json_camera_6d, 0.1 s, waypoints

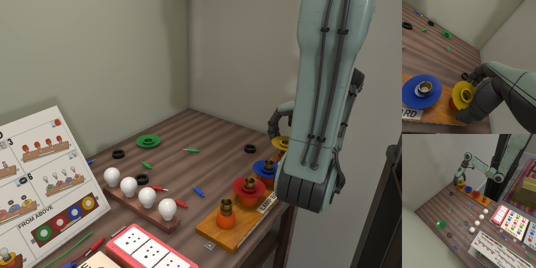R 261 20 987, -2 87 49, -57 -42 71, 80, tips 20 5 149, 31 104 150, 8 104 150, -13 51 67. Base. Camera 1447, 1 -88 -48
{"arm": {"position": [0.261, 0.020, 0.987], "rotation": [-0.822, 0.266, -0.503, -0.569, -0.415, 0.710], "gripper": 0.080, "thumb": [0.020, 0.005, 0.149], "index": [0.031, 0.104, 0.150], "middle": [0.008, 0.104, 0.150], "ring": [-0.013, 0.051, 0.067]}, "base": [0.000, 0.000, 0.000]}

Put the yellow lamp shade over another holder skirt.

{"arm": {"position": [0.261, 0.025, 0.990], "rotation": [-0.828, 0.266, -0.494, -0.561, -0.417, 0.716], "gripper": 0.066, "thumb": [0.020, 0.017, 0.148], "index": [0.031, 0.097, 0.150], "middle": [0.008, 0.099, 0.149], "ring": [-0.013, 0.051, 0.068]}, "base": [0.000, 0.000, 0.001]}
